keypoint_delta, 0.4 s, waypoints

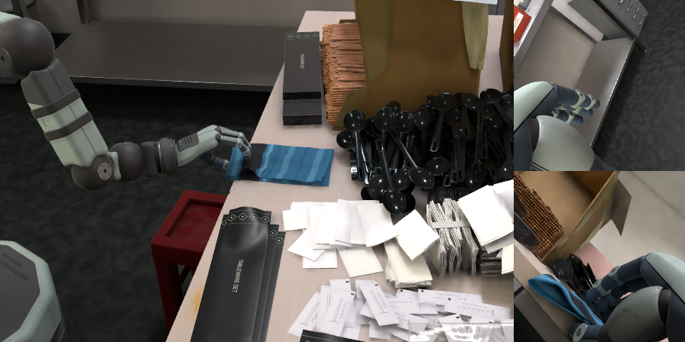R -78 715 1095, 78 61 14, 60 -79 10, 23, tips 13 20 105, 18 55 105, 3 55 105, -10 55 103. L -488 554 1711, 0 100 0, -63 0 -77, 81, tips 13 10 103, 18 -89 104, 3 -89 105, -11 -90 102. Camera 725, -4 56 82, 100 7 0

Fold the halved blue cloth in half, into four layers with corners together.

R496496499509488502491511499t500508500i500491500m500492500r500490500 L500500500500500500500500500
